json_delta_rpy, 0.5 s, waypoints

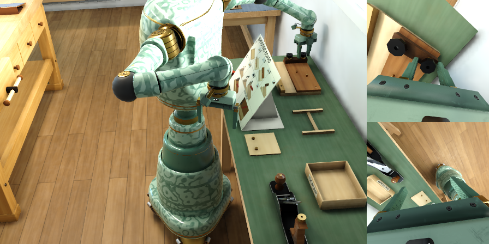R 329 -380 298, -1 0 -100, -99 -15 1, 110. L 379 648 71, 0 0 -100, 64 77 -1, 48. Base. Camera 796 -1442 1157, -40 70 -59, 88 46 -4

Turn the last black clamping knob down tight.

{"right": {"position": {"x": 0.5, "y": 0.3, "z": 0.9}, "rotation": {"roll": -0.1, "pitch": 0.0, "yaw": 0.3}}, "left": {"position": {"x": -0.1, "y": 0.5, "z": 0.8}, "rotation": {"roll": 0.0, "pitch": 0.0, "yaw": -0.2}, "grip": 0.00}, "base": {"forward": 0.1, "left": 0.3, "turn_left": 0.0}}
